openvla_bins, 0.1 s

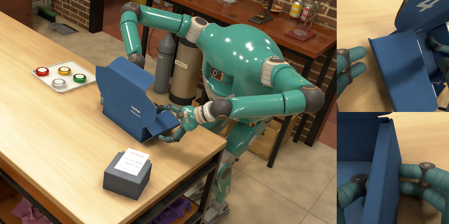R -241 -8 1614, -46 86 -19, -80 -32 51, 12, tips 0 -15 129, 12 14 130, -12 14 130. L -23 52 1436, -85 26 46, -14 -95 29, 93, tips 0 69 146, 12 -41 144, -12 -43 145. Base. Camera 1716, 15 -83 -54

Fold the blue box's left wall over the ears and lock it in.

128 128 128 128 128 128 22 128 128 128 128 128 128 128 128 128 130 129 126 136 130 137 179 128 127 128 128 128 128 128 128 128 128 128 128
